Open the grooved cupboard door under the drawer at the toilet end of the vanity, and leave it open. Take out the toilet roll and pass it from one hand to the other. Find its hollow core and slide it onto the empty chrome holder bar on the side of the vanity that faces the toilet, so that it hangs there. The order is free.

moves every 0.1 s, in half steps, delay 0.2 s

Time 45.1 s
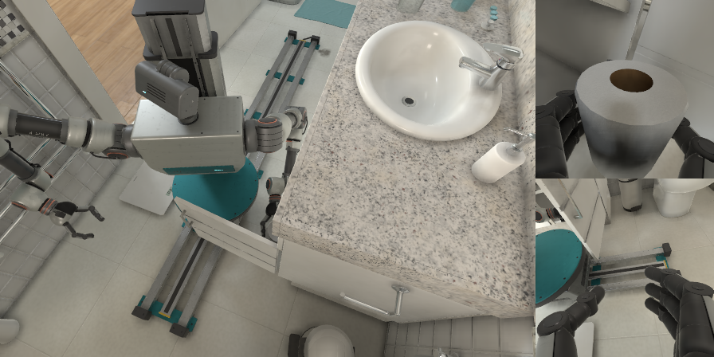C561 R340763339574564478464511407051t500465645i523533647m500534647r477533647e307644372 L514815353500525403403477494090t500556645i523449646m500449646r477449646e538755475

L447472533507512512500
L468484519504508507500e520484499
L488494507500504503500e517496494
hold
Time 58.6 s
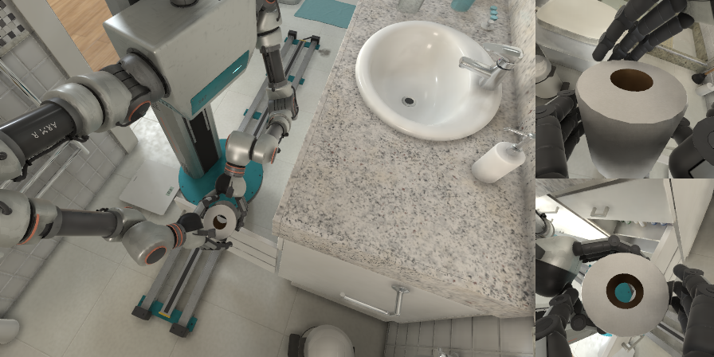C561 R472698321552570549516549414120t500430645i523568647m500568646r477568646e401582286 L473707327475567430403482517090t500557645i523449647m500449646r477449646e521703436

L500498500
Rt500504500i500497500m500496500r500497500 L500498500
R499504501t500510500i500492500m500491500r500491500
R500504503t500513500i500488500m500487500r500488500
R500502503i500489500m500488500r500488500
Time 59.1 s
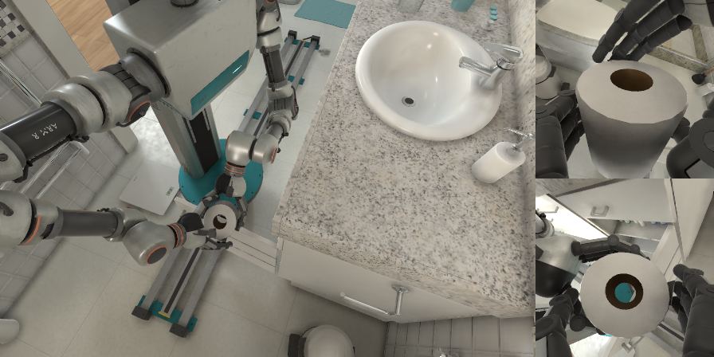C561 R472698321552570549516549414119t500431645i523568647m500567646r477567647e401583286 L473707327475567430403482517090t500557645i523449647m500449646r477449646e521703437

Rt500496500i500489500m500499500r500490500
Rt500498501i500502500m500497501r500501500
Rt500504502i500503500m500495501r500502500
Rt500509503i500502501m500494502r500500501
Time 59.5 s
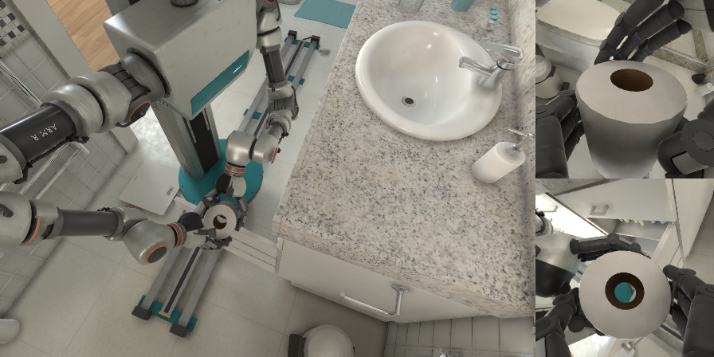C561 R472699322552570549516549414105t500437644i523554647m500560646r477554647e400584286 L473707327475567430403482517090t500557645i523449647m500449646r477449646e521703436

Rt500508502m500494501
R500502500t500511501i500494501m500489501r500494501
Rt500509500i500495500r500495500
Rt500509500m500488501
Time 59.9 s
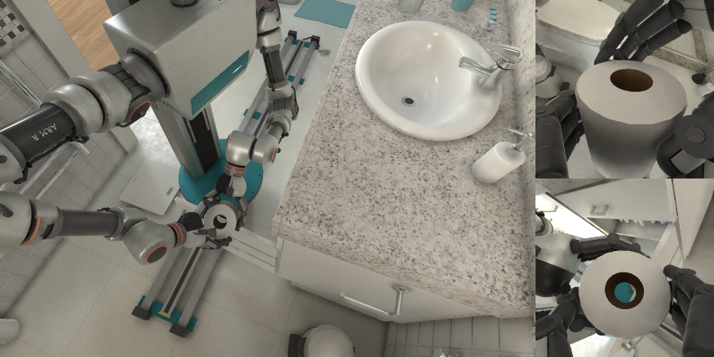C561 R472699322552570549516549414104t500438646i523556647m500560646r477555647e400584286 L473707327475567430403482517090t500557645i523449647m500449646r477449646e521703437

Rm500489501
Rt500509501m500490501 Lt500494501i500505500m500504500r500503500
L500498503t500498500i500502500m500501500r500501500
Rt500511501i500497500m500488501r500495500 L502496504t500501500i500499500m500499500r500499500
Lt500501500i500499500m500499500r500499500
R500500500 Lt500502500i500498500m500498500r500498500
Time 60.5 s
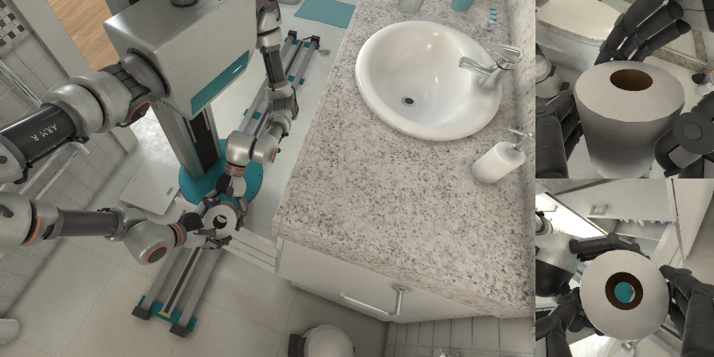C561 R472699322552570549516549414100t500440645i523551647m500557646r477552647e400584286 L473707327475567430403482517091t500557645i523449647m500449646r477449646e521703437

Lt500502500i500498500m500498500r500498500
L502496504t500504500i500494500m500493500r500493500
L505484515t500508500i500488500m500487500r500487500
L511470529t500513500i500488500m500485500r500485500
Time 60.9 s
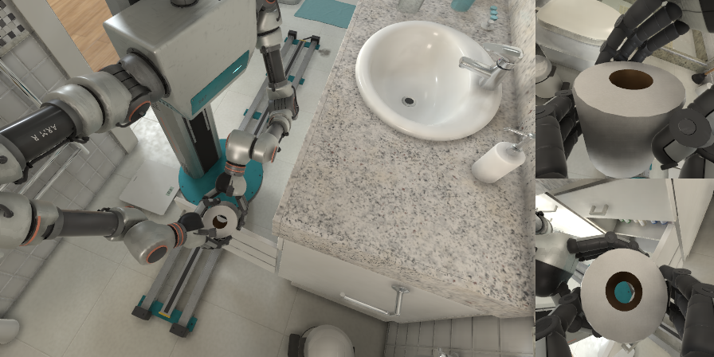C561 R472699322552570549516549414097t500441645i523550647m500556647r477550647e400584286 L473706327475567430403482517097t500561645i523446647m500446646r477446646e521703437

L516454545t500509500i500489499
R499498499499498499500 L519444556e520500516
R495498490493492490500 L517448549t500501500m500499500r500499500
R491496480487484479500 L514462538
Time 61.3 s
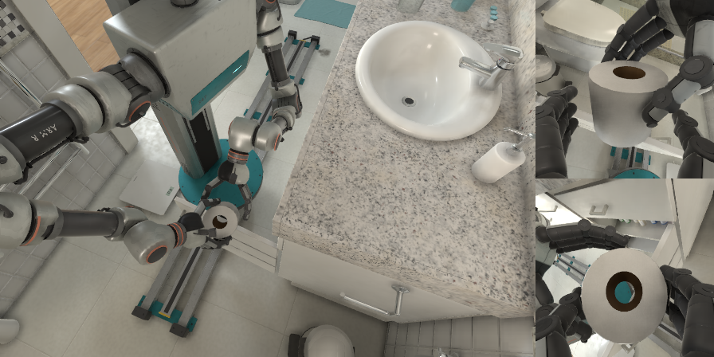C561 R472699322552570549516549414097t500442645i523551647m500556647r477550647e400584286 L476698335475567430403482517124t500572645i523432647m500430646r477430646e524703439

R485492467481476468500 L506480520i500499500
R482492458475472460500i500496500
R480490454470470453500
R480492451466470452500 L500500500
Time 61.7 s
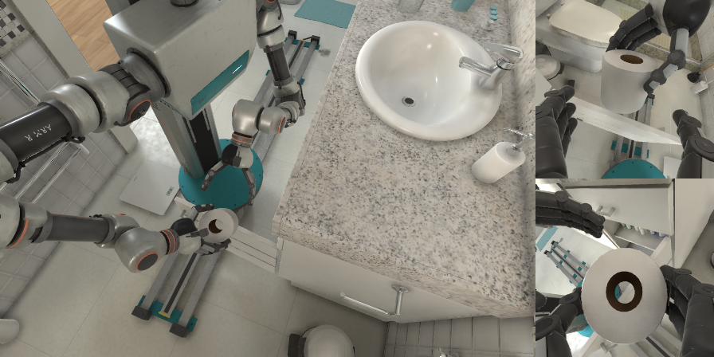C561 R469698316558566549536533413096t500442645i523551647m500556647r477550647e395585287 L478692342475567430403482517125t500572645i523430646m500430646r477429646e527702441

R493496452463470452500
R510504454462472453500
R535518456459476453500
R561532458456478453500
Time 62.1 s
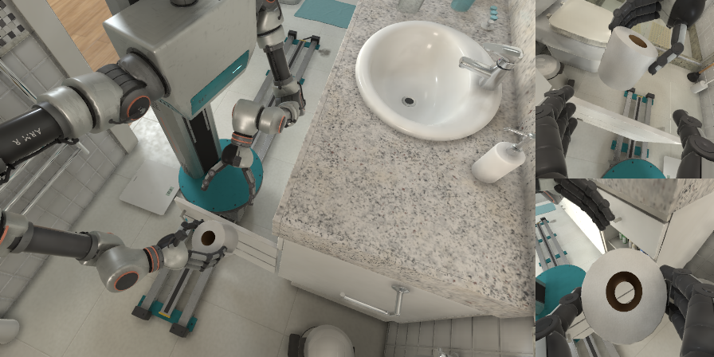C561 R467696306569555547560492421096t500442645i523551647m500555647r477550647e383591289 L478691342475567430403482517125t500572645i523430646m500430646r477429646e528702441

R584542463455480455500
R598546463453482456500
R602550461451486456500
R606552460451488456500
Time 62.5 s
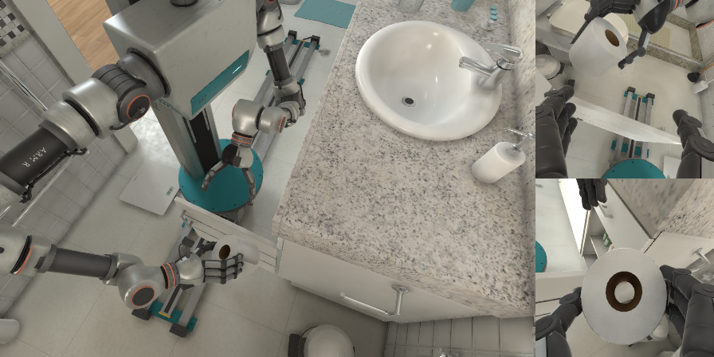C561 R482703297578545543562447442096t500442645i523551647m500555647r477550647e376616288 L478692342475567430403482517125t500572645i523430646m500430646r477429646e528702441

R611550464449490458500
R609548468446492461500
R602544473445494462500
R595538477446496463500
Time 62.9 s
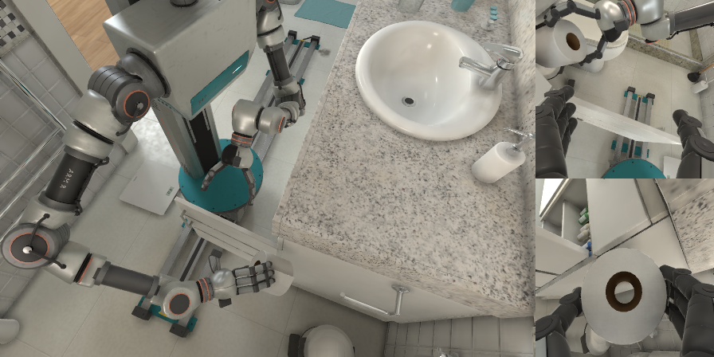C561 R505715289587533537543413475096t500442645i523550647m500555647r477549647e380658294 L478692342475567430403482517125t500572645i523430646m500430646r477429646e527702441

R590530486448498468500
R583524493450500472500
R566516496458502477500
R548510498471502484500
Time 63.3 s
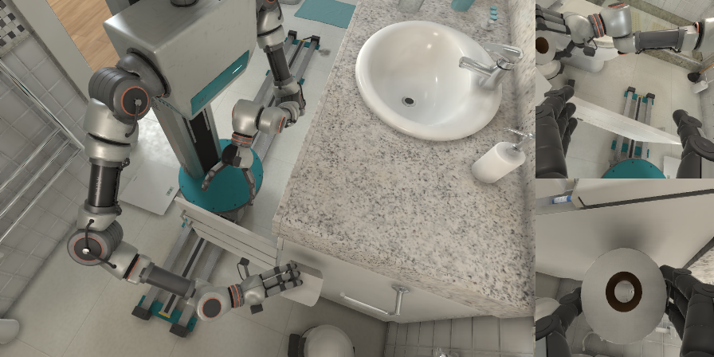C561 R526722285593522530519403514096t500442645i523550647m500555647r477549647e398681301 L478692342475567430403482517125t500572645i523430646m500430646r477429646e527702441

R524504498484502491500
hold
hold
hold
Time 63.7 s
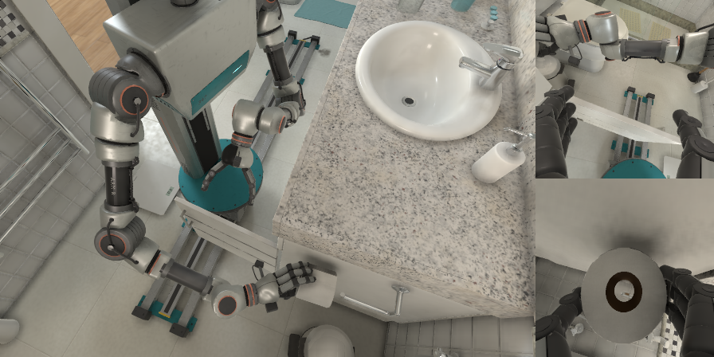C561 R535724285595517526508406532096t500442645i523550647m500555647r477549647e408690307 L478692342475567430403482517125t500572645i523430646m500430646r477429646e527702441

hold
hold
L499498499
Rm500492500
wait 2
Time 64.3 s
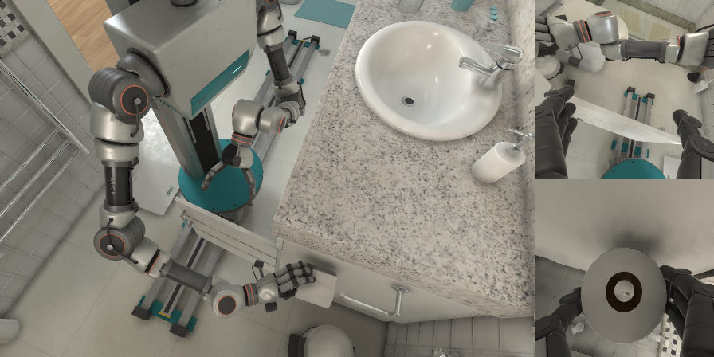C561 R535724285595518526509406532096t500442645i523550647m500555647r477549647e408690307 L478691342475567430403482517125t500572645i523430646m500430646r477429646e527702440

R510498498498506496500
R520498494497512494500
R531500491498510496500
R538500486
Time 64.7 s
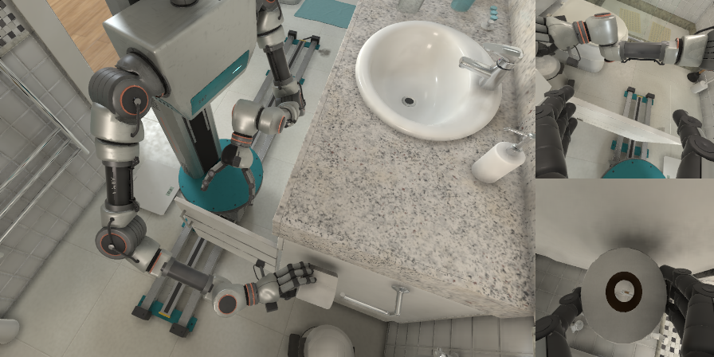C561 R536724284596516523508406532096t500442645i523550647m500555646r477549647e408691308 L478691342475567430403482517125t500572645i523430646m500430646r477429646e527702440

R543500486
R543498483500502500500
R545498484
R546498483
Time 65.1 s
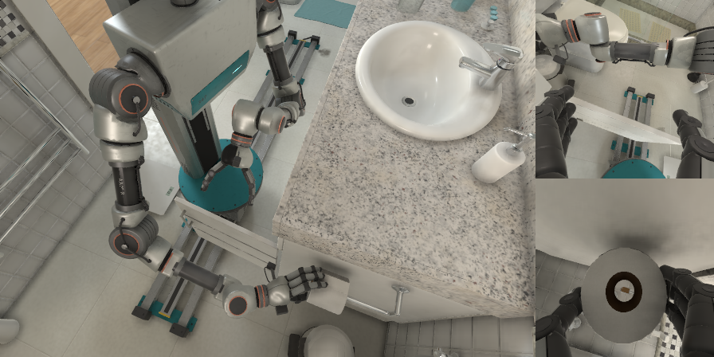C561 R544724281597515520508406532096t500441645i523550647m500555646r477549647e416693309 L478691342475567430403482517125t500572645i523430646m500430646r477429646e527702440

R555500480
R560500477
R559498478
R553498481
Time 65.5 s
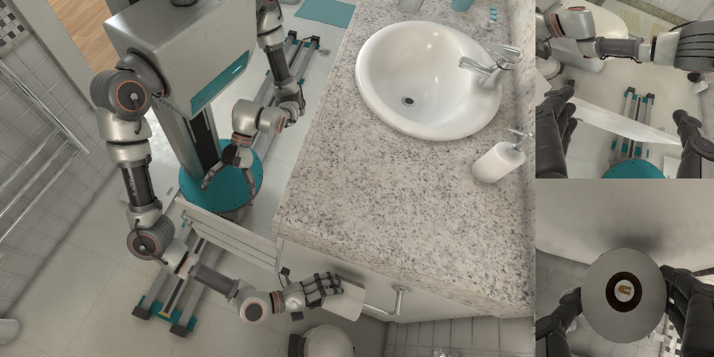C561 R556724277597515519508406532096t500441645i523550647m500555646r477549647e428692308 L478691342475567430403482517125t500572645i523430646m500430646r477429646e527702440

R545500484
R538502486
R529508489
R520514494500500500500
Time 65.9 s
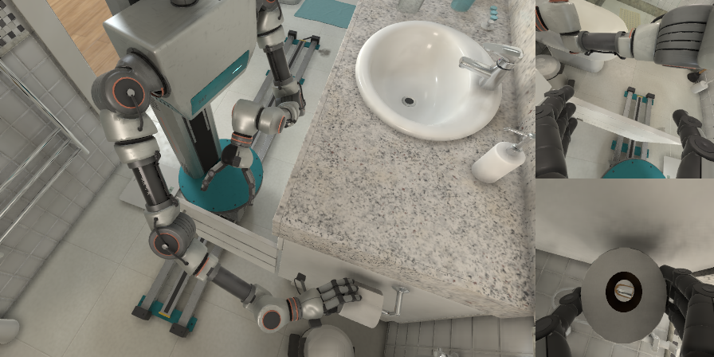C561 R567724273597515519508406532096t500441645i523550647m500555646r477549647e444690308 L478691342475567430403482517125t500572645i523430646m500430646r477429646e527702440

R508520497
R501520499
R501512501
R500504500
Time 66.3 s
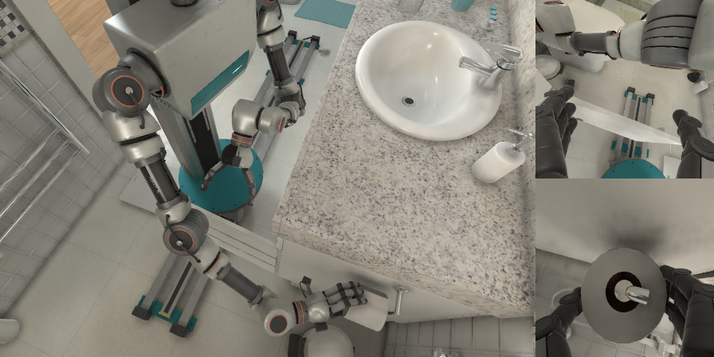C561 R570728272597515519508406532096t500441645i523550647m500555646r477549647e453688310 L478691342475567430403482517125t500572645i523430646m500430646r477429646e527702440

hold
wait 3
R500504500t500504500i500498500m500496500r500499500
R500506500t500499500i500499500m500500501r500500501
R500506500i500501500m500501500r500501500
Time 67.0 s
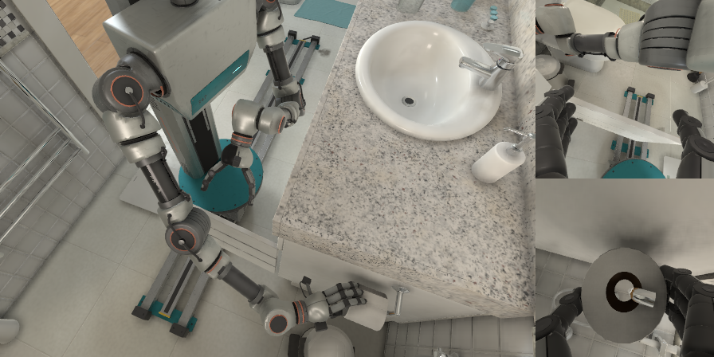C561 R570728272597515519508406532096t500442645i523551647m500555646r477549647e454688311 L478691342475567430403482517125t500572645i523430646m500430646r477429646e527702440

Rt500498500i500501500m500501500r500501500 L500500500
Rt500497500i500502500m500501500r500501500
R497502500t500496500i500503500m500502500r500502500
R485500505t500492500i500511500m500507500r500511500
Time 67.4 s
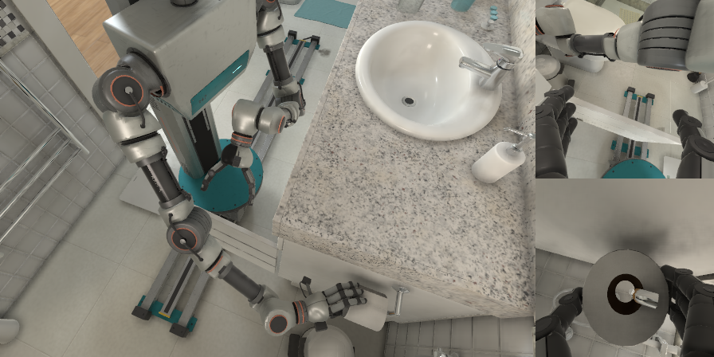C561 R570729272597515519508406532099t500441645i523552647m500558646r477552647e455688311 L478691342475567430403482517125t500572645i523430646m500430646r477429646e527702440

R469496509t500490500i500515500m500512500r500517499
R451494514t500493500i500514499m500509500r500514499
R434496520t500494499m500505500r500508499
R420496515
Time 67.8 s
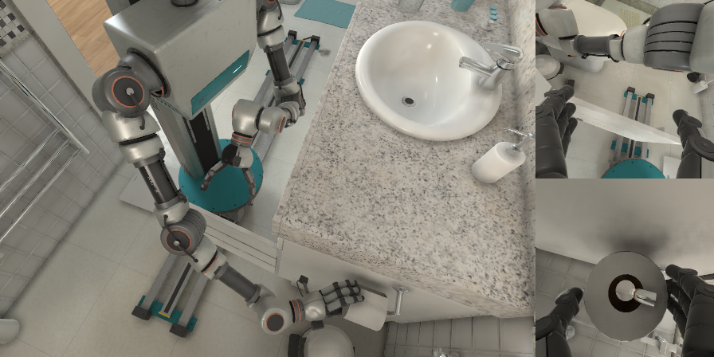C561 R567729273597515519508406532114t500434645i523562647m500565646r477562647e449690310 L478691342475567430403482517125t500572645i523430646m500430646r477429646e527702440

R414496507t500498500r500501500
R414492496
R418490488
R432492485
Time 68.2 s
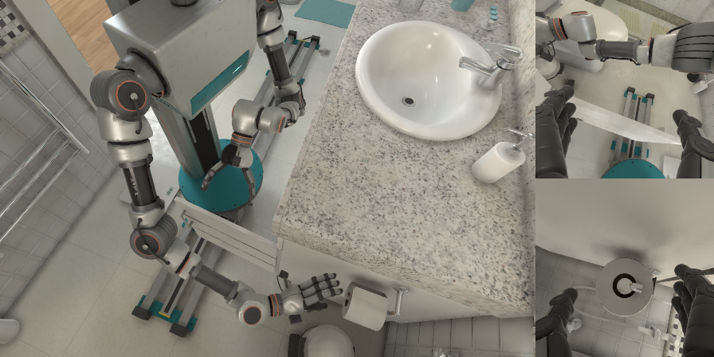C561 R550728276597515519509406533124t500429645i523570646m500570646r477570646e427693309 L478691342475567430403482517125t500572645i523430646m500430646r477429646e527702440

R450494486
R476496491
hold
R500500500
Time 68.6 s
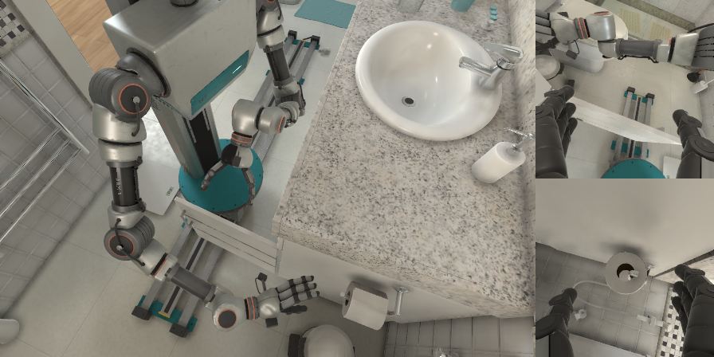C561 R537726274597515519508406532125t500428645i523570646m500570646r477570646e413691307 L478691342475567430403482517125t500572645i523430646m500430646r477429646e527702440

hold
hold
hold
hold
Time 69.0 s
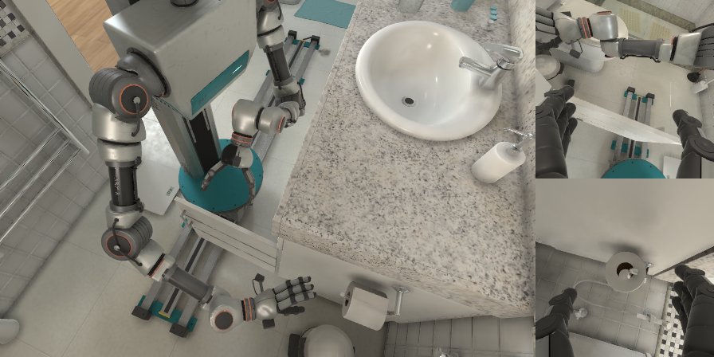C561 R534726273597515519508406532124t500428645i523570646m500570646r477570646e413691307 L478691342475567430403482517125t500572645i523430646m500430646r477429646e527702440

hold
hold
hold
hold
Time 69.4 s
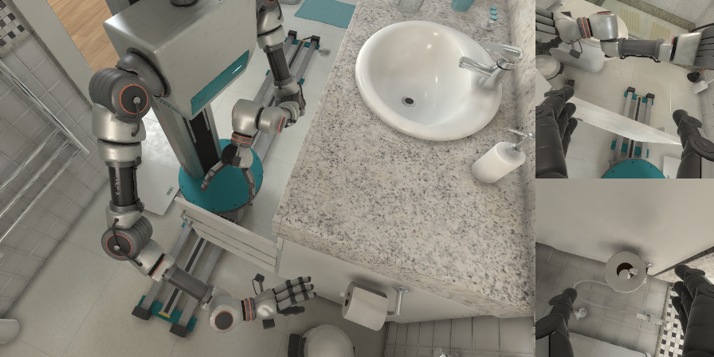C561 R535726273597515519508406532124t500428645i523570646m500570646r477570646e413691307 L478691342475567430403482517125t500572645i523430646m500430646r477429646e527702440

hold
hold
hold
hold
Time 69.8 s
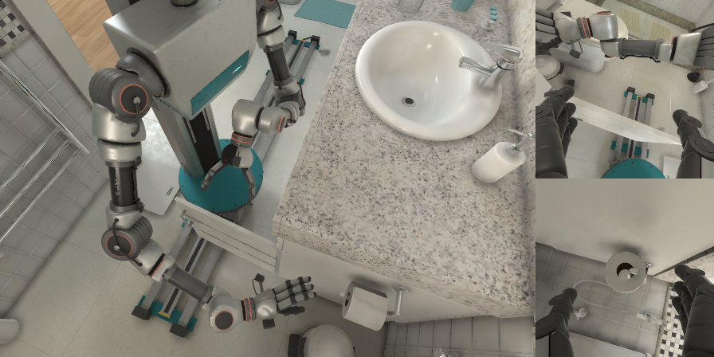C561 R535726273597515519508406532124t500428645i523570646m500570646r477570646e413691307 L478691342475567430403482517125t500572645i523430646m500430646r477429646e527702440

hold
hold
hold
hold
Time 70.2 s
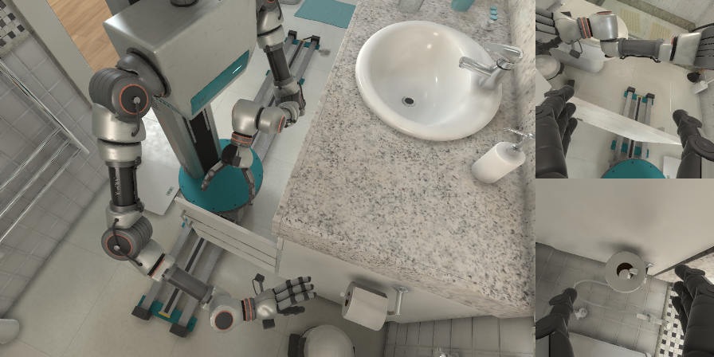C561 R535726273597515519508406532124t500428645i523570646m500570646r477570646e413691307 L478691342475567430403482517125t500572645i523430646m500430646r477429646e527702440

done
